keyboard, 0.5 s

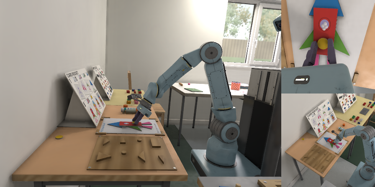R -12 323 922, -53 83 -18, -34 -1 94, 29. Base. Camera 349, 1 19 98, 100 -6 0

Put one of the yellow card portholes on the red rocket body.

> f1 z12
